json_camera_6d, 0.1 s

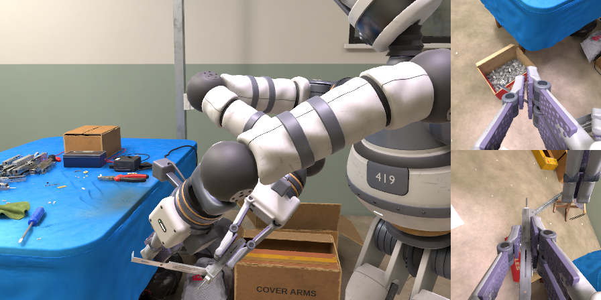R 6 173 661, -63 68 -36, -77 -60 21, 12. L -110 154 608, -50 56 66, 69 -20 69, 2. Camera 415, 0 -98 -22
{"right": {"position": [0.006, 0.173, 0.661], "rotation": [0.074, -0.413, -0.908, -0.771, -0.601, 0.211], "gripper": 0.012}, "left": {"position": [-0.110, 0.154, 0.608], "rotation": [-0.525, -0.801, 0.287, 0.691, -0.204, 0.694], "gripper": 0.002}}

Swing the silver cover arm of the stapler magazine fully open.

{"right": {"position": [0.006, 0.173, 0.661], "rotation": [0.074, -0.413, -0.908, -0.770, -0.602, 0.211], "gripper": 0.000}, "left": {"position": [-0.105, 0.170, 0.586], "rotation": [-0.519, -0.812, 0.268, 0.660, -0.181, 0.729], "gripper": 0.006}}
